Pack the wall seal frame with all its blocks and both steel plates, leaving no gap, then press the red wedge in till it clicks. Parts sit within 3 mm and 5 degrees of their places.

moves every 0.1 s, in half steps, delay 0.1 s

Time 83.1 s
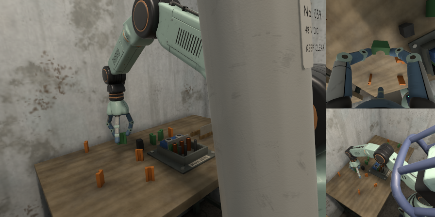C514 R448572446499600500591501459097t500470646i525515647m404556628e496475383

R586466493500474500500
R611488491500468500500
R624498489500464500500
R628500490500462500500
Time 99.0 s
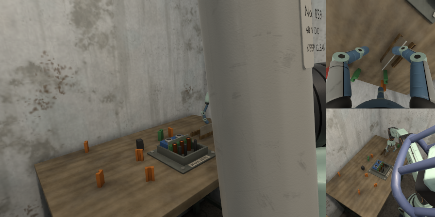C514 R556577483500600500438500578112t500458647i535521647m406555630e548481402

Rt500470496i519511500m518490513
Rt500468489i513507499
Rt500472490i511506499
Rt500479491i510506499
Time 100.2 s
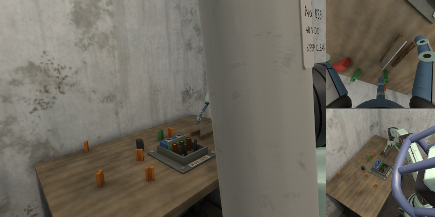C514 R556577483500600500438500578142t500389626i574543645m426543645e548481402

R500528503
R500532503
R500530500
R500520500
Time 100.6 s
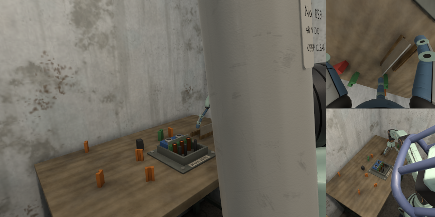C514 R556583483500600500438500578142t500389626i574543645m426543645e548484404

R500510500
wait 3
Ri499499500m501499500
hold
Ri498499500m502499500
Ri498499500m502498500
Ri497499500m503498500
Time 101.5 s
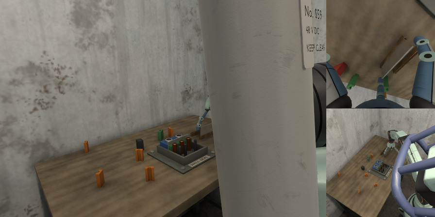C514 R556585483500600500438500578142t500389626i572541645m429541645e548486404

Ri496498501m504498501
Ri496498501m504498501
Ri496497501m505497501
Ri496498500
Ri496498500m504498500
Ri496498500m505498500
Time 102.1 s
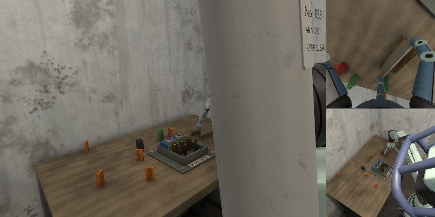C514 R556585483500600500438500578142t500389626i567538646m434538646e548486404

Ri493497501m506498501
Ri491497502m508497501
Ri488497502m510497502
R502500501i486496503m512496503
Ri485497503m513497503
Ri485498503m513498503
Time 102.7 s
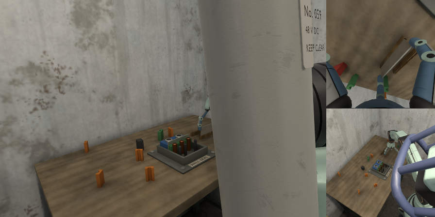C514 R556585483500600500438500578142t500389626i566537646m435536646e548486404

Ri485499503m514499503
R500500500
hold
hold
hold
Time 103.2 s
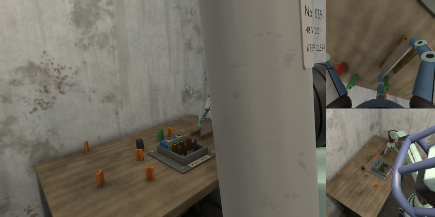C514 R556585483500600500438500578142t500389626i565537646m435537646e548486404

R500494500
R500484500
R500466500
R500448500
R497430497
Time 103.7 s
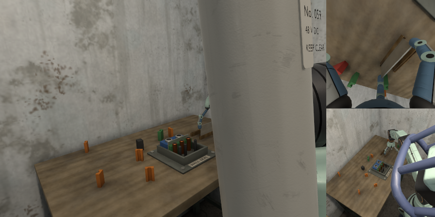C514 R556581483500600500438500578142t500389626i565537646m435537646e548484404

R494420489502500501500
R481430467503500503500
R465450443505500504500
R448474417505500504500
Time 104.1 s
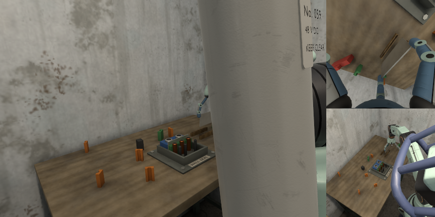C514 R554566480500600501438499578142t500389626i565537646m435537646e547473398

R437490402506500505500
R434496394506500505500
R433498391506500505500
R435500392505500507500
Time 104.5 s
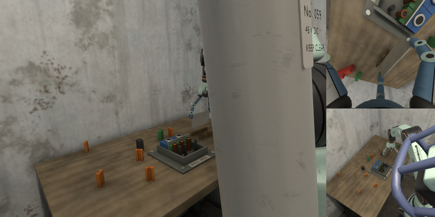C514 R542563460496600506438493578142t500389626i565537646m435537646e540453383

R435502395505500507500
R441508406503500505500
R449512418
R467510444500500503500
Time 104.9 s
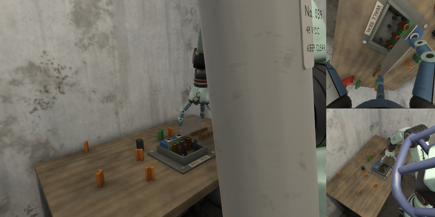C514 R528564437492599511438487578142t500389626i565537646m435537646e534442367

R479508466
R491504486
hold
hold
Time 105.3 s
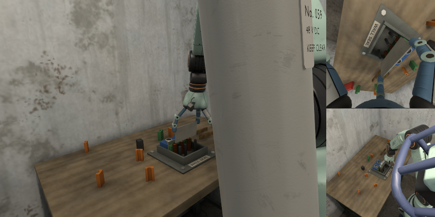C514 R523566428491599511438486578142t500389626i565537646m435537646e533439363

hold
R500514503
R500528506
R499540507499498502500
